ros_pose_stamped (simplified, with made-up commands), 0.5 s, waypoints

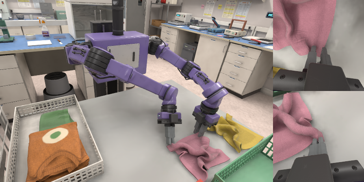R 581 -6 801, 59 -32 -74, -31 -94 16, 3. L 607 143 806, 0 -7 -100, -100 2 0, 15. Base. Camera 891 -393 1319, -72 47 -51, 51 86 5
right_pose: {position: {x: 0.5806, y: -0.0065, z: 0.8007}, orientation: {x: 0.925, y: -0.118, z: 0.338, w: 0.128}}
right_gripper: {position: 0.0030}
left_pose: {position: {x: 0.6070, y: 0.1434, z: 0.8062}, orientation: {x: 0.698, y: -0.715, z: 0.025, w: 0.025}}
left_gripper: {position: 0.0147}
base: {forward: 0.0000, left: 0.0000, turn_left: 0.000}

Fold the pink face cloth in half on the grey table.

right_pose: {position: {x: 0.5807, y: -0.0065, z: 0.8008}, orientation: {x: 0.925, y: -0.118, z: 0.338, w: 0.129}}
right_gripper: {position: 0.0044}
left_pose: {position: {x: 0.6072, y: 0.1434, z: 0.7973}, orientation: {x: 0.698, y: -0.715, z: 0.025, w: 0.025}}
